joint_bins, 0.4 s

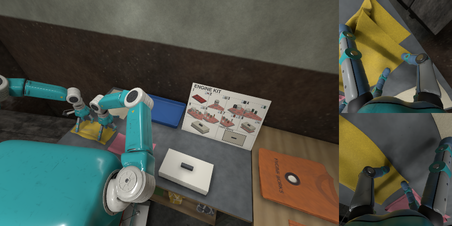R joints 106 15 -103 77 -71 64 1, 447 34 14, 0 0 -100, -25 -97 0, 39, tips 0 -26 123, 96 0 109, 0 26 123, -96 0 109. L joints 102 49 -110 96 -76 58 140, 489 197 13, 1 0 -100, 18 98 0, 38, tips 0 26 123, 96 0 109, 0 -26 123, -92 0 112. Torso joints 362. Base. Camera -98 -379 782, 69 5 -72, 11 -99 3

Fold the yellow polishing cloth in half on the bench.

127 124 129 122 129 130 126 51 128 132 128 128 128 128 128 125 128 128 128 128 128 126 129 128 128 128 132 52 128 127 128 128 128 128 128 131 128 128 128 128 128 128 128 128
